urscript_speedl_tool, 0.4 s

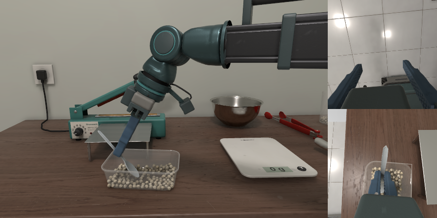R -97 197 435, -47 88 5, 10 0 99, 6. L -264 226 -160, 0 100 0, -1 0 100, 80. Camera 277, 0 24 97, 100 2 0

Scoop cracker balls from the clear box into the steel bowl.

speedl(in_tool([0.002, 0.000, -0.003, 0.00, 0.00, 0.00]), a=5) # right
rq_move(255) # right
speedl(in_tool([-0.003, -0.001, -0.003, 0.00, 0.00, 0.00]), a=5) # left
rq_move(0) # left
